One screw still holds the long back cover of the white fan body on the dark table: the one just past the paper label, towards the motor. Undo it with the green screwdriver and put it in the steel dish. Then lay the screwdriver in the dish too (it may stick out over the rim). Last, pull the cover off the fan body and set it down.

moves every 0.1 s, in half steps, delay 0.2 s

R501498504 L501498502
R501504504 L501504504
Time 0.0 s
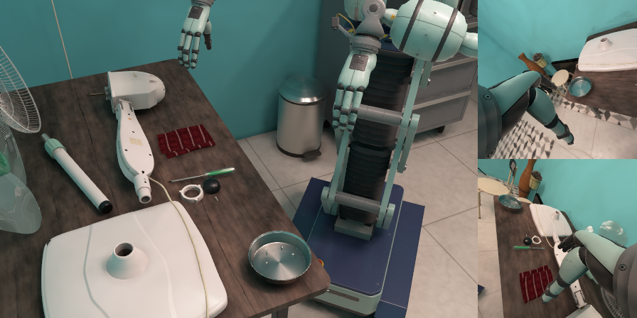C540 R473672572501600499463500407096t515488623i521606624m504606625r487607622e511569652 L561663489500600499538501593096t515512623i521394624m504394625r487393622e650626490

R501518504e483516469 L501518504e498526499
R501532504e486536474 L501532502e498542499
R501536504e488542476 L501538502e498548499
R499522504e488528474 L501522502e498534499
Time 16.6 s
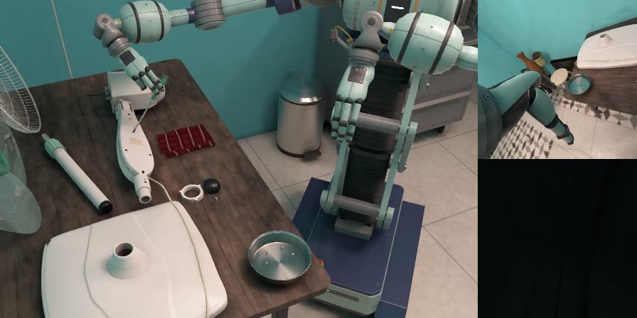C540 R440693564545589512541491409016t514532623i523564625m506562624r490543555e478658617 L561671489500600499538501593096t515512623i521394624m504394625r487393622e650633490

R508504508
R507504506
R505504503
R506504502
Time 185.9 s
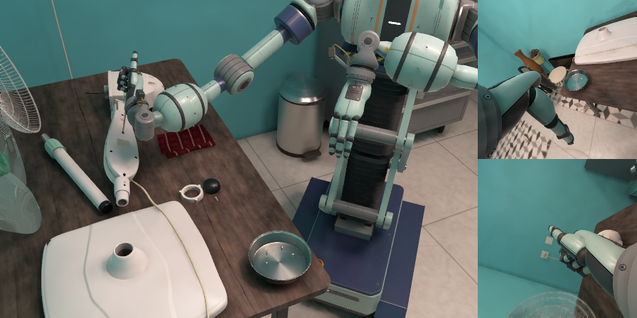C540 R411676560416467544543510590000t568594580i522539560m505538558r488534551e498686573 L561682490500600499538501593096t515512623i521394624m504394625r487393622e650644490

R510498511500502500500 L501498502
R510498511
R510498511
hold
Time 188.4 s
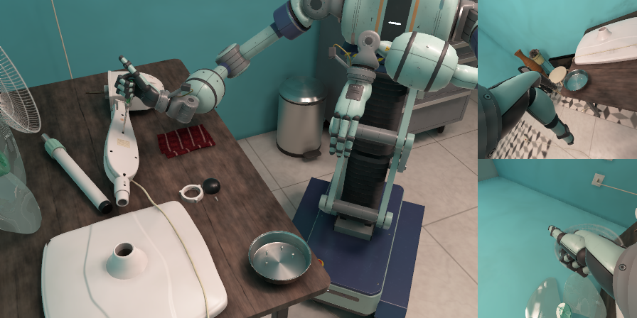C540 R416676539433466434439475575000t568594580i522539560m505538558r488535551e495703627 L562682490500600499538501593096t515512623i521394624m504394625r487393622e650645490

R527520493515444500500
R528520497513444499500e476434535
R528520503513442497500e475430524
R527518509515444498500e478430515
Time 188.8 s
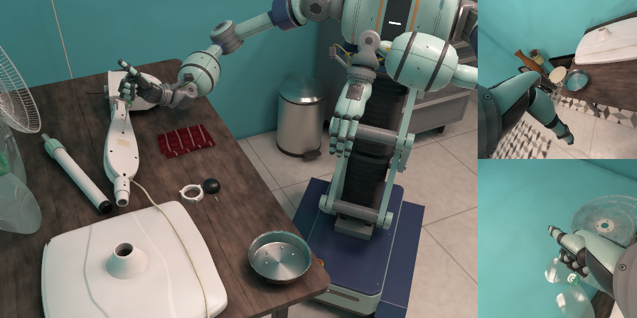C540 R422678535465476409416465541000t568594580i522539560m505538558r488535551e490689643 L562682490500600499538501593096t515512623i521394624m504394625r487393622e650645490

R527516513515444498500e475426500
R528514518513444497500e472414480
R530514520513444497500e479434472
R525512523513452497500e492486483
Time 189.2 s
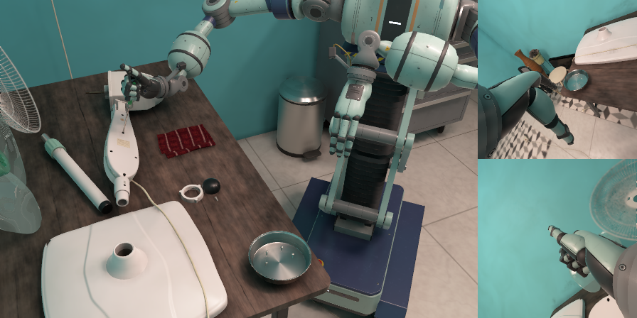C540 R430681533506489401408460499000t568594580i522539560m505538558r488535551e484668648 L562682490500600499538501593096t515512623i521394624m504394625r487393622e650645490

R520510520509464496500e504534501
R512508518503478495500e505548503
hold
R509506515
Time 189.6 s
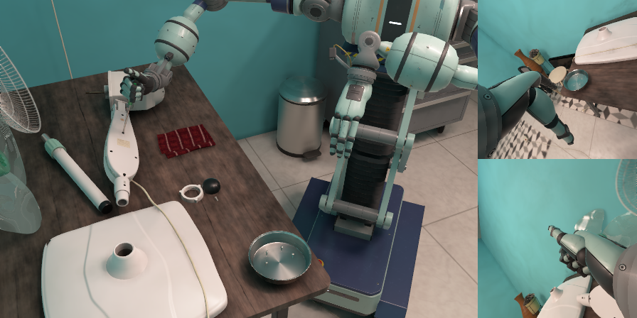C540 R436683534538501408415462465000t568594580i522539561m505538558r488534551e480653643 L562682489500600499538501593096t515512623i521394624m504394625r487393622e650645490

hold
hold
R510506517499486496500
R517508521503474497500
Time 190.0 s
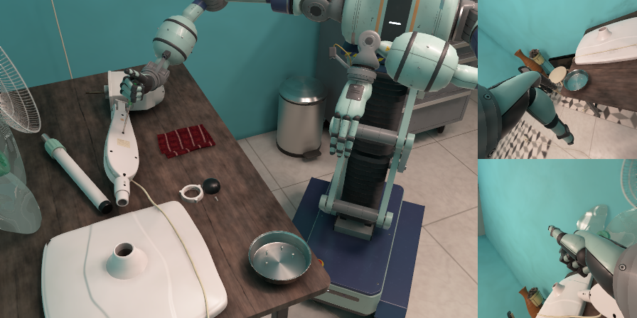C540 R436683534541501409416462461000t568594580i522539561m505538558r488534551e480653643 L562682490500600499538501593096t515512623i521394624m504394625r487393622e650645490

R519510522507470498500
R520512520507468498500
R514510518505476497500
hold
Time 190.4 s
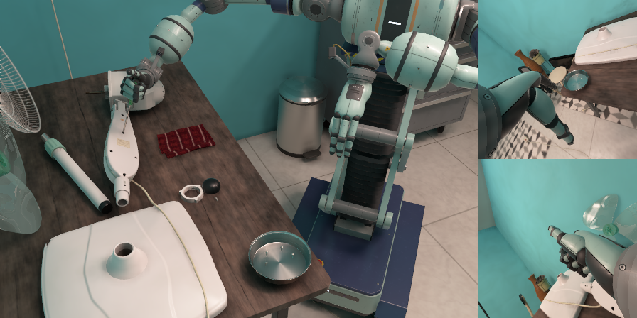C540 R439684536556506417424464446000t568594580i522539561m505538558r488534551e480655644 L562682490500600499538501593096t515512623i521394624m504394625r487393622e650645490

R507508512
hold
hold
R509508515501488496500
R514508518505476497500
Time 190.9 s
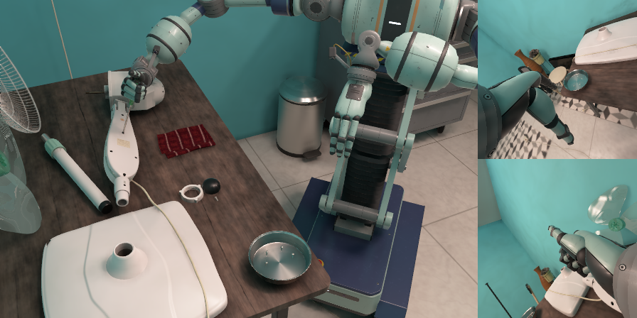C540 R440685537561508421428465440000t568594580i522539561m505538558r488534551e480658643 L562682490500600499538501593096t515512623i521394624m504394625r487393622e650645490

R513510520507470498500
R515510521507468496500
R512510516507478496500
R508508510503490497500
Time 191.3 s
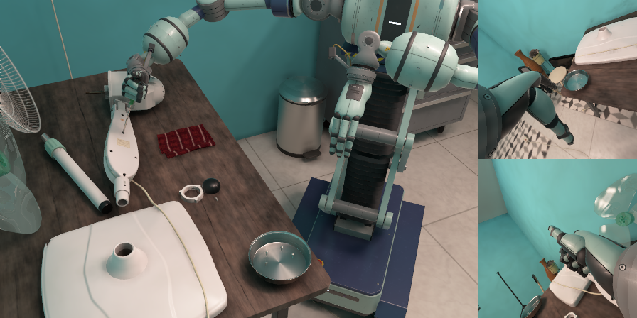C540 R442685539571512431437467430000t568594580i522539561m505538558r488534551e480662641 L562682490500600499538501593096t515512623i521394624m504394625r487393622e650645490

hold
hold
R507508514503486497500
R511510520507472498500
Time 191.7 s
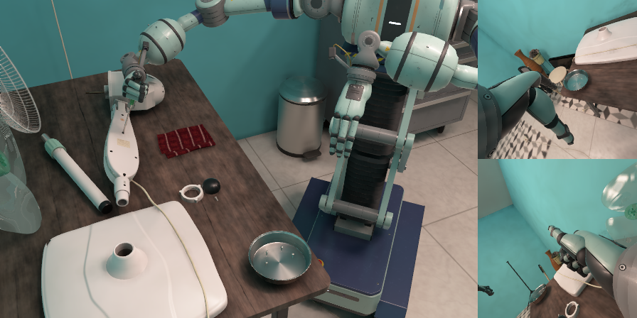C540 R443686541577515438444470423000t568594580i522539561m505538558r488534551e480665639 L562682490500600499538501593096t515512623i521394624m504394625r487393622e650645490

R515512521509466498500
R517514521510468501500
R514512516506478500500
hold
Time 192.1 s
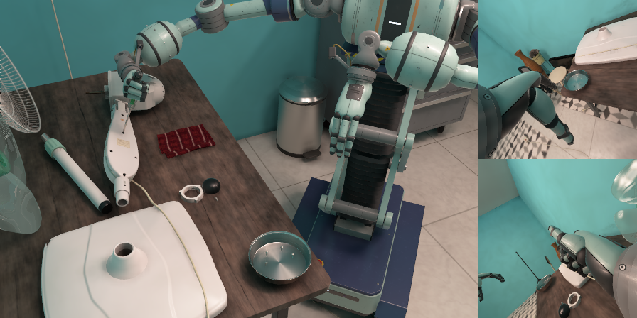C540 R445687543586518452457473414000t568594580i522539561m505538558r488534551e479669633 L562682490500600499538501593096t515512623i521394624m504394625r487393622e650645490

hold
hold
R513512514504484499500
R522518520509472504500
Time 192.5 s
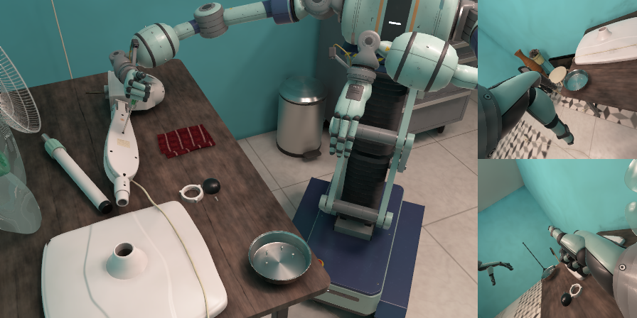C540 R446688545589521460466475410000t568594580i522539561m505538558r488534551e479670629 L562682490500600499538501593096t515512623i521394624m504394625r487393622e650645490

R525520523511466507500
R525520523511468507500
R518514517508478502500
hold
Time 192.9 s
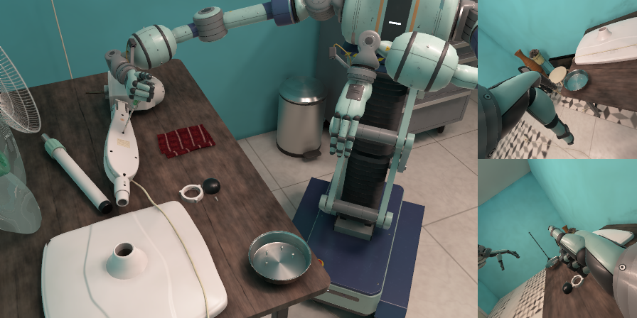C540 R449690549593528476482478404000t568594580i522539561m505538558r488534551e479670621 L562682490500600499538501593096t515512623i521394624m504394625r487393622e650645490

hold
hold
R507498506
R505488505
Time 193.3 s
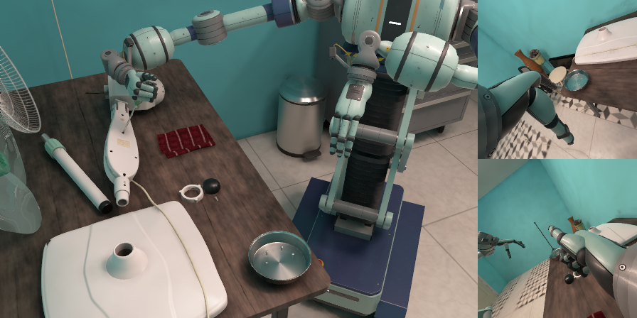C540 R450691551594532485491481402000t568594580i522539561m505538558r488534551e478670616 L562682490500600499538501593096t515512623i521394624m504394625r487393622e650645490

R507484504499500496500
R508482502497508495500
R496474491488528489500e502498538
R483470479482550483500e501492566
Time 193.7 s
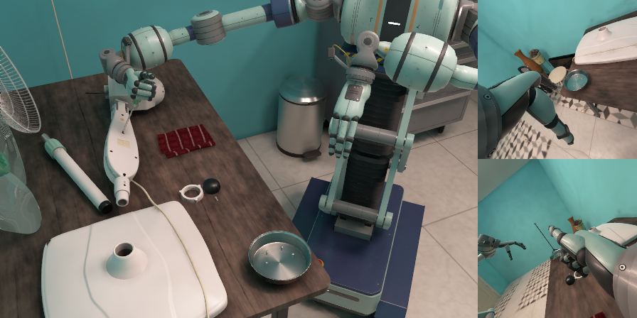C540 R449689550594530485490481402000t568594580i522539560m505538558r488534551e478669615 L561682489500600499538501593096t515512623i521394624m504394625r487393622e650645490

R479476476481558485500e505484576
R481484478482558491500e507474568
R485490479481556495500
R488492482483554495500
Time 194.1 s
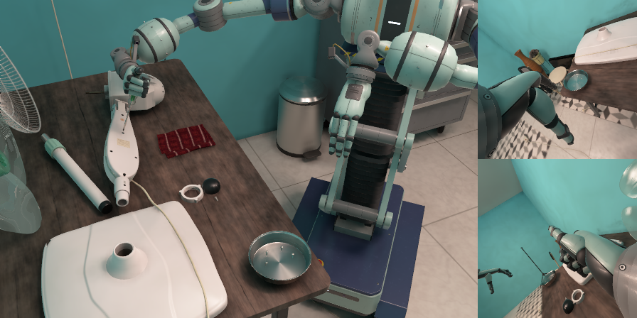C540 R445683544585516451456473414000t568594580i522539560m505538558r488534551e479665632 L561682490500600499538501593096t515512623i521394624m504394625r487393622e650644490

R489492487485552496500
R486490492485550496500
R485490494484548498500
R484490492484548498500
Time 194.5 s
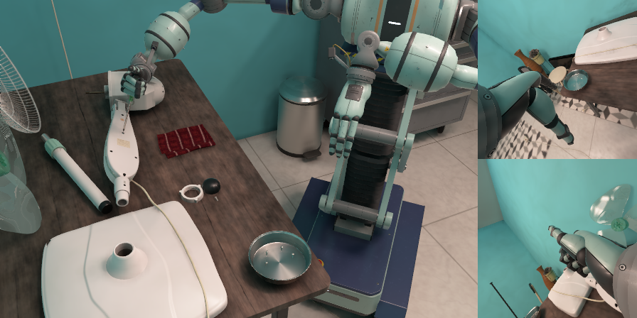C540 R440681538560506420426466442000t568594580i522539560m505538558r488534551e480654643 L561682489500600499538501593096t515512623i521394624m504394625r487393622e650645490

R482490491484550498500
R479488494482552497500
R475490500482554497500
R473490501482554497500
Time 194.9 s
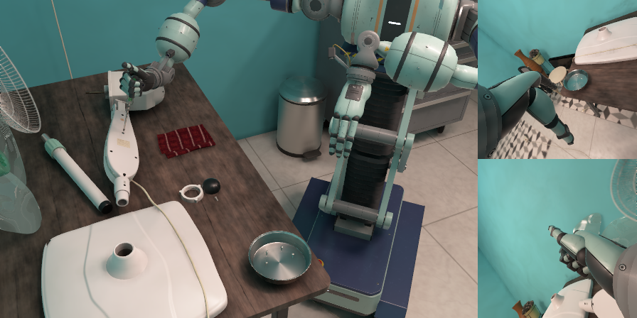C540 R434679534527494404410462477000t568594580i522539560m505538558r488534551e480649644 L561682489500600499538501593096t515512623i521394624m504394625r487393622e650645490

R470486504478564496500e503596480
R464484511474580495500e511632468
R457488522472592495500e522662442
R456486532468600496500e532674401
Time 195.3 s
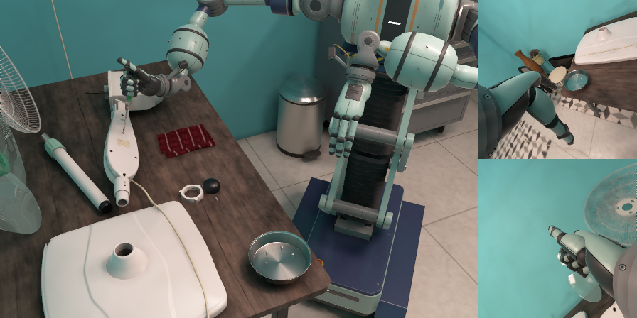C540 R425676534482478404410465525000t568594580i522539560m505538558r488534551e480657643 L561682490500600499538501593096t515512623i521394624m504394625r487393622e650644490

R461488539466604495500e539654359
R470492544467602493500e542614333
R480492544469596494500e538566322
R491494541474582495500e532526337
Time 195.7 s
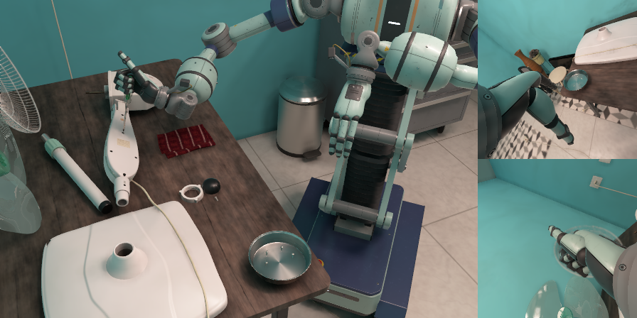C540 R413674543423463449452482586000t568594580i522539560m505538558r488534551e485687628 L561682490500600499538501593096t515512623i521394624m504394625r487393622e650645490

R501494537480568497500e529502357
R502494540480562499500e535488360
R502498538482556497500e534472364
R507502529486544496500e527458383
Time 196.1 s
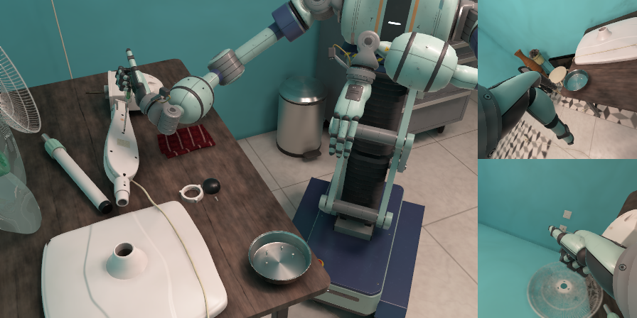C540 R410673553408462507507500600000t568594580i522539560m505538558r488534551e491695599 L561682489500600499538501593096t515512623i521394624m504394625r487393622e650645490

R510502523490536497500
R510502523492530500500
R509502519494516500500
R507502512496506499500
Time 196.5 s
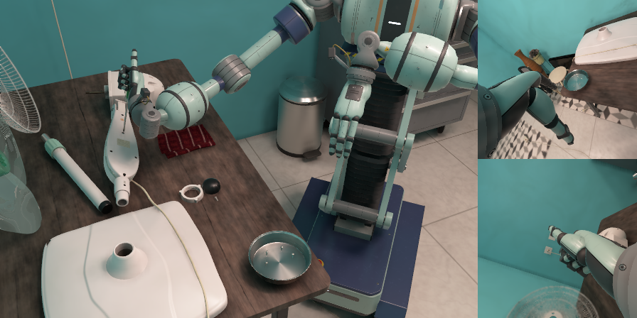C540 R411674559415466539539509592000t568594580i522539560m505538558r488534551e496689580 L561682489500600499538501593096t515512623i521394624m504394625r487393622e650644490

R505502512
hold
R510498511
hold
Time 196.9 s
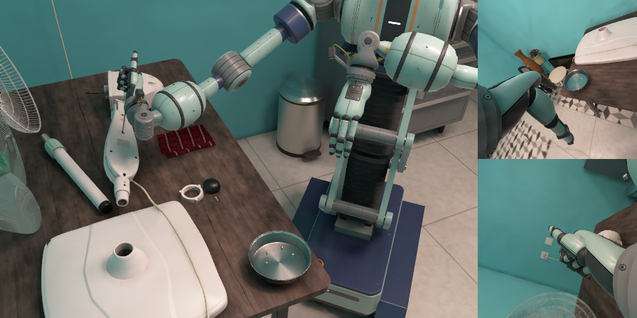C540 R411675560417467544543511589000t568594580i522539560m505538558r488534551e496684574 L561682489500600499538501593096t515512623i521394624m504394625r487393622e650644490

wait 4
R509496513
R509498513
hold
hold
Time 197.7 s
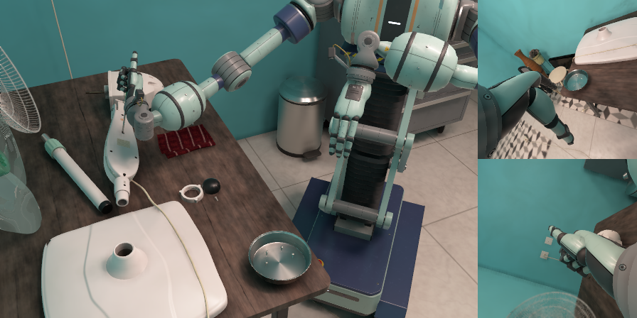C540 R410676560417467544543511589000t568594580i522539560m505538558r488534551e496684574 L561682489500600499538501593096t515512623i521394624m504394625r487393622e650644490

hold
R512494509
R514492510
hold
R510496511
hold
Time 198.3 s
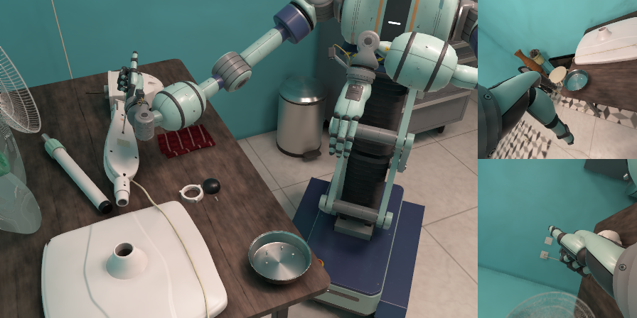C540 R411675560416467544543511590000t568594580i522539560m505538558r488534551e496684575 L561682489500600499538501593096t515512623i521394624m504394625r487393622e650644490

R510496511
hold
R510496511500500500500
hold
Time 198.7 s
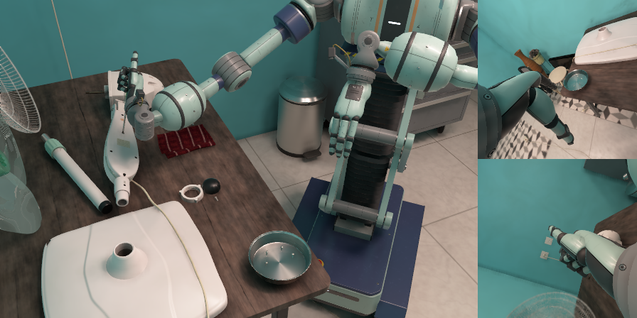C540 R411675560417467544543511590000t568594580i522539560m505538558r488534551e496684574 L561682489500600499538501593096t515512623i521394624m504394625r487393622e650644490

hold
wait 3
R509496513
hold
R510498511
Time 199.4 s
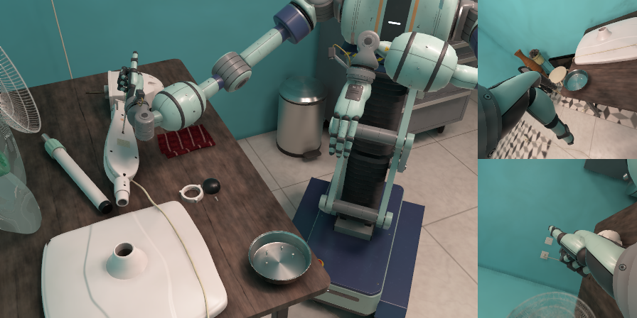C540 R411676560417467544543511590000t568594580i522539560m505538558r488534551e496684574 L561682489500600499538501593096t515512623i521394624m504394625r487393622e650644490

R510500511
R510500511
hold
hold
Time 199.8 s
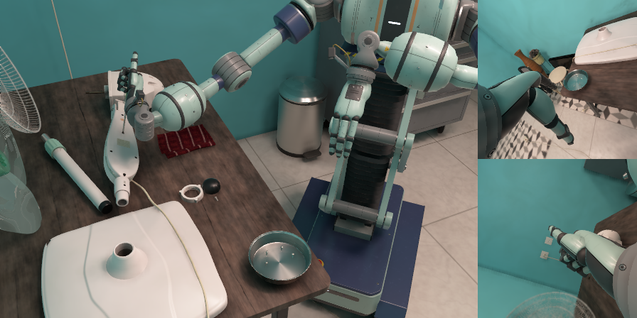C540 R411676560417467544543510590000t568594580i522539560m505538558r488534551e496684574 L561682489500600499538501593096t515512623i521394624m504394625r487393622e650644490

hold
R508500510
R508502510499498502500
R506504508501494502500
R505506505503490503500
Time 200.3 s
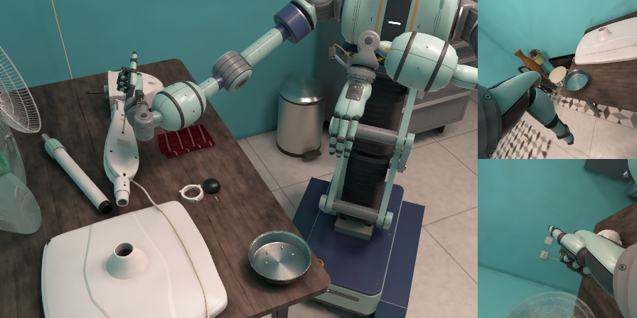C540 R410676560416467544543510590000t568594580i522539560m505538558r488534551e496683574 L562682490500600499538501593096t515512623i521394624m504394625r487393622e650644490

R504506499505482503500
R506508493507474504500
R504508485511464505500
R502506478515456506500
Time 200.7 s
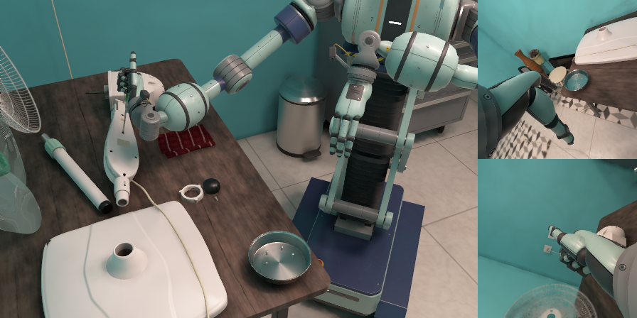C540 R410676558412466533533508594000t568594580i522539560m505538558r488534551e496689579 L562682490500600499538501593096t515512623i521394624m504394625r487393622e650644490

R503508474517448505500e498536562
R505508472517446505500e494526569
R509510473517444505500e494518571
R511510474515444504500e494510571
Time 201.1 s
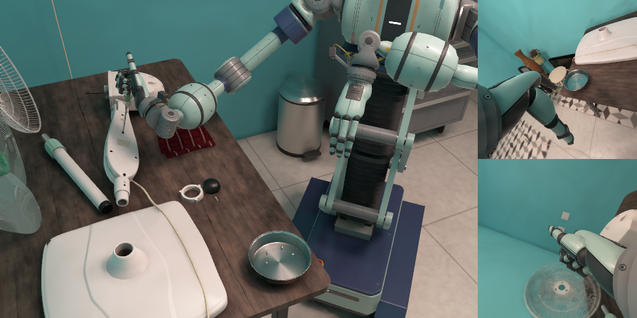C540 R410675551408462498499497600000t568594580i522539560m505538558r488534551e496699594 L562682490500600499538501593096t515512623i521394624m504394625r487393622e650645490

R513512474515444504500e489498572
R517514475515442504500
R518516478516442502500
R520516480516444502500
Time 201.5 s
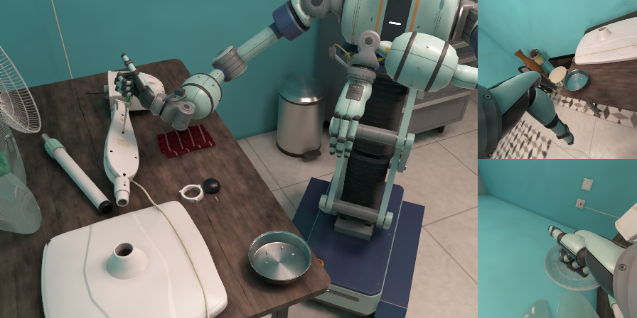C540 R413676544418462457460484590000t568594580i522539560m505538558r488535551e493701614 L562682490500600499538501593096t515512623i521394624m504394625r487393622e650645490

R521518483514444502500
R522518485515442500500
R523518490515442500500e478436544
R524518494515444500500
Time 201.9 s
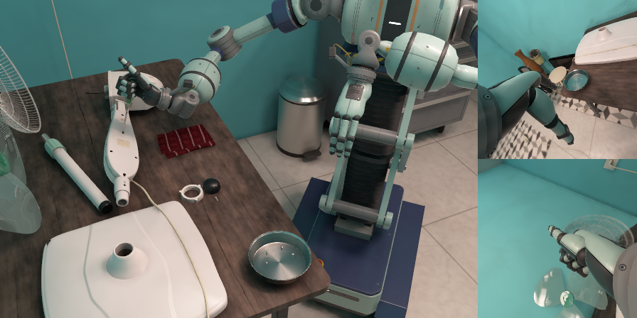C540 R418677537444469423429471564000t568594580i522539560m505538558r488535551e489692633 L562682490500600499538501593096t515512623i521394624m504394625r487393622e650645490

R527520499515444500500
R528518503515444500500
R527518509515444498500
R528516511515444498500
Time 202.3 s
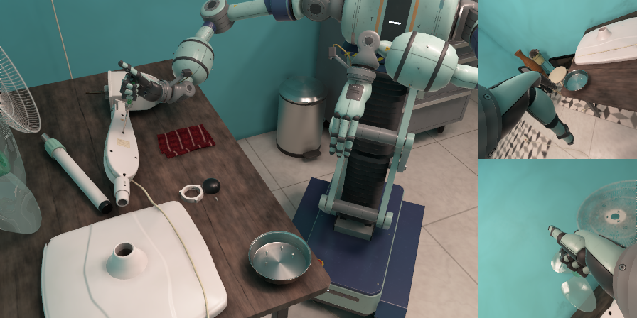C540 R425679534480480404411463526000t568594580i522539560m505538558r488535551e484673644 L562682490500600499538501593096t515512623i521394624m504394625r487393622e650644490

R529516514515444498500
R528516518515444498500
R524514519513452497500
R518510517509464496500
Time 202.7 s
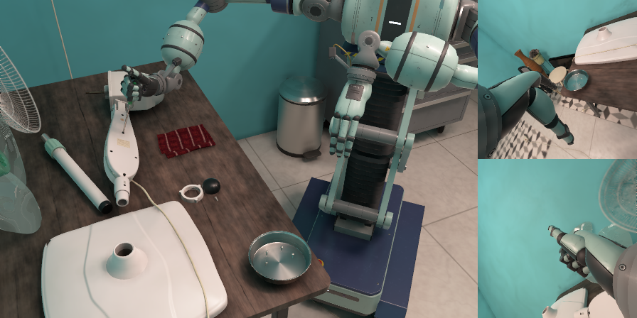C540 R433682534521494402410460483000t568594580i522539560m505538558r488535551e480654644 L562682490500600499538501593096t515512623i521394624m504394625r487393622e650645490

R512508516505478495500
hold
hold
hold
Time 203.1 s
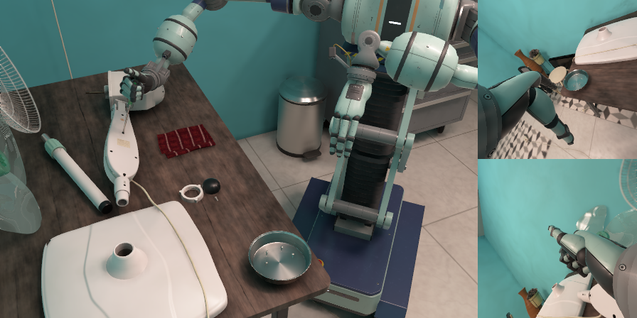C540 R436683535541501409415463462000t568594580i522539560m505538558r488534551e480652643 L562682490500600499538501593096t515512623i521394624m504394625r487393622e650645490

R512508516501484498500
R518510519505472497500
R517510521507468498500
R517510521507470498500
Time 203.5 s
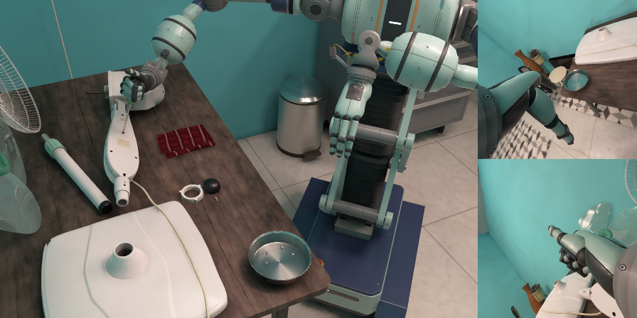C540 R437684535547503412419463455000t568594580i522539560m505538558r488534551e480653643 L562682490500600499538501593096t515512623i521394624m504394625r487393622e650644490

R514510516505480497500
hold
hold
hold
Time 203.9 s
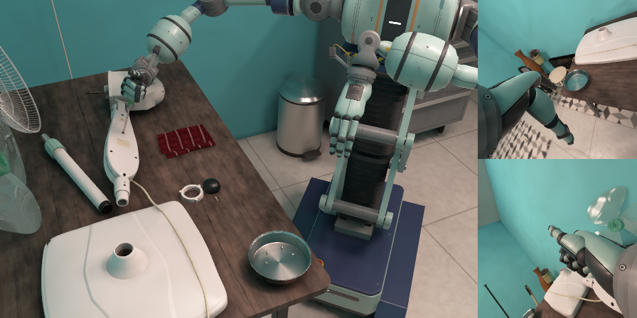C540 R440685537561508421427465441000t568594580i522539560m505538558r488534551e480657643 L562682490500600499538501593096t515512623i521394624m504394625r487393622e650644490

R510508517501484496500
R515510521505472497500
R515510521509468498500
R513510520509470498500
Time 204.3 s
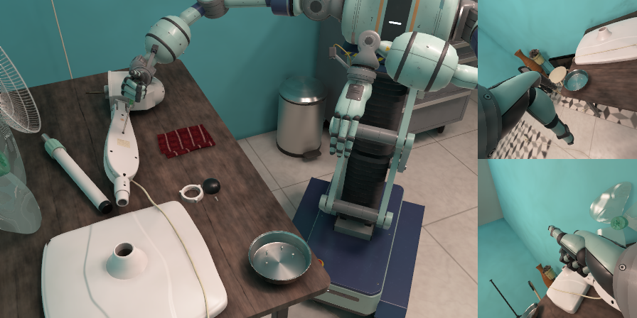C540 R441685538566509426432466435000t568594580i522539560m505538558r488534551e480659643 L562682490500600499538501593096t515512623i521394624m504394625r487393622e650644490

R510510515505480497500
hold
hold
hold
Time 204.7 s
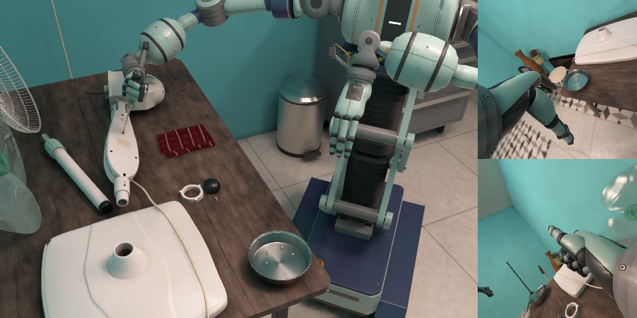C540 R443686541577514438444470423000t568594580i522539560m505538558r488534551e480664639 L562682490500600499538501593096t515512623i521394624m504394625r487393622e650644490

R507508514503484497500
R511510520509472498500
R515512521511466499500
R517514521510468501500
